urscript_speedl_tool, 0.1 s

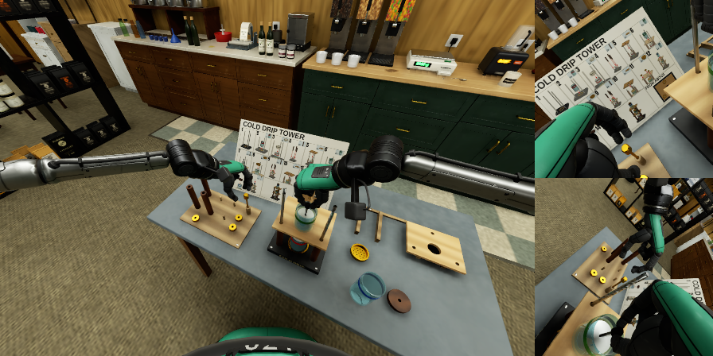R 103 399 299, 5 99 11, -90 0 44, 3, tips 15 32 124, 16 56 125, 6 45 64, -10 42 58, -22 41 52. L -81 449 379, 15 99 -7, -57 3 -82, 36, tips 15 -21 124, 24 -73 125, 6 -72 125, -10 -40 66, -21 -40 59. Base. Head 0 43. Camera 1390, 0 72 70, 100 0 0

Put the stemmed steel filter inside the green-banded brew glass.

speedl(in_tool([0.002, 0.001, 0.073, 0.00, 0.00, 0.00]), a=5) # right
rq_move(255) # right
set_thumb([0.000, 0.000, 0.000]) # right
set_index([0.000, 0.000, 0.000]) # right
set_middle([0.000, 0.000, 0.000]) # right
set_ring([0.000, 0.000, 0.000]) # right
set_little([0.000, 0.000, 0.000]) # right
speedl(in_tool([0.000, 0.000, 0.000, 0.00, 0.00, 0.00]), a=5) # left
rq_move(159) # left
set_thumb([0.000, 0.000, 0.000]) # left
set_index([0.000, 0.000, 0.000]) # left
set_middle([0.000, 0.000, 0.000]) # left
set_ring([0.000, 0.000, 0.000]) # left
set_little([0.000, 0.000, 0.000]) # left
set_base([0.000, 0.000, 0.00])
set_head([0.00, 0.00])
